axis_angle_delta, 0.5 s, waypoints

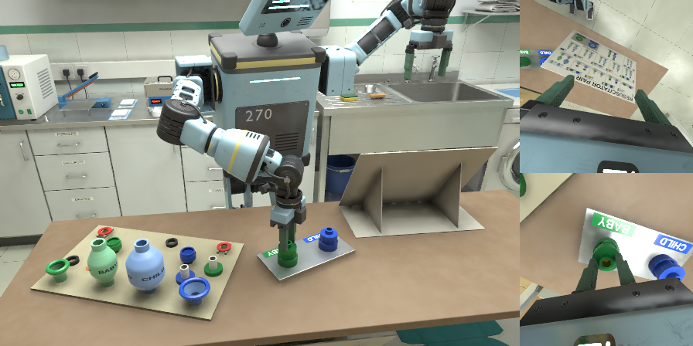R 502 -101 79, 0 0 -100, -66 75 0, 32. L 339 391 464, 0 0 -100, 0 100 0, 110. Base. Camera 1298 -424 700, -86 27 -43, 30 95 -1

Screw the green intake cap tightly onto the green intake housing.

right rotation: 0.00 0.00 1.00 65.6
left position: 0.1 0.0 -0.1; rotation: -0.57 -0.82 -0.02 0.2
base: 0.0 0.1 0.0
